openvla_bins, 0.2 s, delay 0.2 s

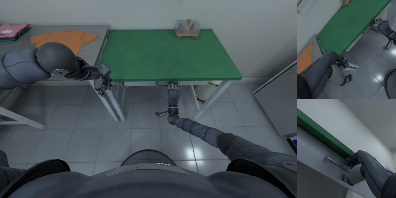R 138 -88 752, -1 -73 69, 0 -69 -73, 31, tips 15 24 124, 21 69 125, 4 73 125, -12 69 122, -27 72 109. L -184 -36 473, -3 67 74, -20 72 -67, 27, tips 15 -26 124, 21 -68 125, 4 -68 125, -12 -68 122, -27 -70 109. Base. Head 0 57. Camera 1264, 0 -54 -84

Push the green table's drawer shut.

128 140 120 128 128 128 92 128 125 128 128 131 128 128 126 128 128 131 128 128 131 128 128 128 128 128 128 128 73 128 128 128 128 128 128 128 128 128 128 128 128 128 128 128 128 128 128 128 128
